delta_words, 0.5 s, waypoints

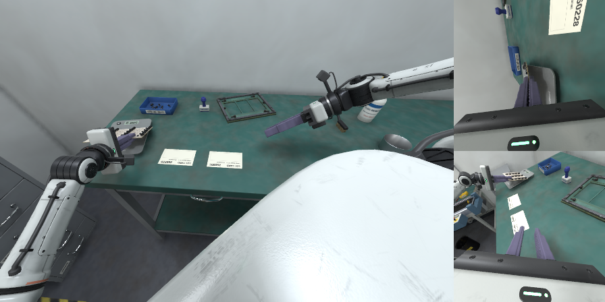R 147 361 429, -79 60 9, 40 41 82, 28. L -353 405 449, -7 43 90, 6 90 -43, 2. Camera 467, 0 73 68, 100 0 0

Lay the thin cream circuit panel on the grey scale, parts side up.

R right 4 down 13 away 27 tipnear 6 cw 20 tipleft 5 L right 3 down 15 near 21 tipnear 11 tipright 1 open 25
